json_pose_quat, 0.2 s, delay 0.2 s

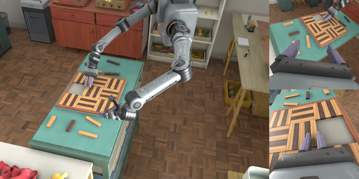R 625 134 50, 29 75 -59, 93 -36 0, 22. L 499 548 215, 41 -71 -57, -87 -50 0, 94. Base. Camera 533 1510 1234, -13 -73 -67, -99 15 4
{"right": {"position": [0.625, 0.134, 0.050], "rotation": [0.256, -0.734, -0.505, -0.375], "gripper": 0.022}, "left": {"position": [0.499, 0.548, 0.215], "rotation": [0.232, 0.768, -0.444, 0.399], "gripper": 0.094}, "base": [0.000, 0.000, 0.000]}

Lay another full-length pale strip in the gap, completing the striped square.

{"right": {"position": [0.621, 0.136, 0.049], "rotation": [0.258, -0.733, -0.504, -0.377], "gripper": 0.016}}
